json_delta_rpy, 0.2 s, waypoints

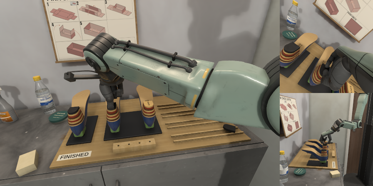R 609 172 157, 7 -3 -100, 93 -37 8, 2, tips 23 39 129, 25 67 131, 8 53 90, -14 48 79. Base. Camera 144 282 423, 80 -41 -43, -47 -88 -5

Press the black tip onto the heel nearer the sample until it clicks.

{"arm": {"position": {"x": -0.8, "y": -1.0, "z": -2.1}, "rotation": {"roll": -0.3, "pitch": -0.7, "yaw": -0.1}, "grip": 0.00, "thumb": {"thumb_x": 0.0, "thumb_y": 4.0, "thumb_z": 0.0}, "index": {"index_x": 0.0, "index_y": -5.0, "index_z": 0.0}, "middle": {"middle_x": -0.1, "middle_y": 0.0, "middle_z": 0.2}, "ring": {"ring_x": 0.0, "ring_y": 0.0, "ring_z": 0.1}}, "base": {"forward": 0.1, "left": 0.0, "turn_left": 0.0}}
